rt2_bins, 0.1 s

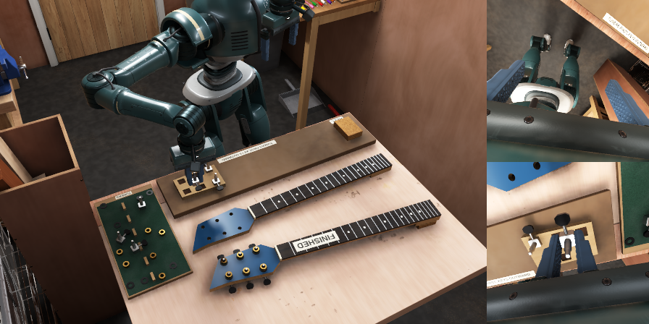R 370 -472 1061, 0 -1 -100, -37 -93 1, 19. L 284 -52 1245, 0 0 -100, 0 -100 0, 110. Base. Camera 1083 -1002 2036, -49 49 -72, 71 71 0

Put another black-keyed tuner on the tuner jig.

0 125 134 123 128 128 130 224 128 128 128 128 128 128 0 128 128 128
